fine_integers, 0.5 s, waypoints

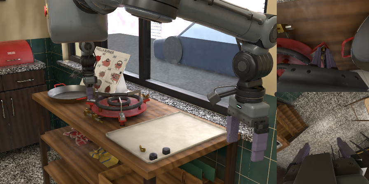R 336 -519 1117, 0 0 -100, 0 -100 0, 94. L 118 591 924, 0 0 -100, -5 100 0, 16. Base. Camera -124 -1126 1484, 28 91 -30, 95 -30 -1
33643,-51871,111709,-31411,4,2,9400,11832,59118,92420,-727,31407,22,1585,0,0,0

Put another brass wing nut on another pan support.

33655,-51873,111741,-31412,4,2,9400,11737,59064,92417,13589,28311,8,5,2,-5,1
